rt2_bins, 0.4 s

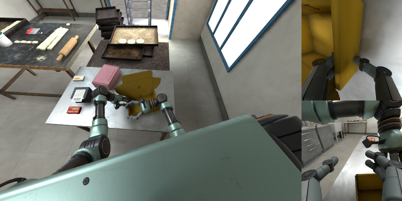R 418 47 126, 0 98 -17, 100 0 0, 59, tips 0 -39 146, 12 38 147, -12 38 147. L 535 55 35, -1 -53 -85, 0 85 -53, 8, tips 0 12 144, 12 -13 146, -12 -13 146. Base. Camera 118 -19 736, 49 -14 -86, -28 -96 0

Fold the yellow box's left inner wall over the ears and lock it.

0 128 128 127 128 128 128 135 128 128 128 128 128 128 128 128 128 128 128 128 128 128 128 255 128 128 128 128 128 128 128 128 128 128 128 128
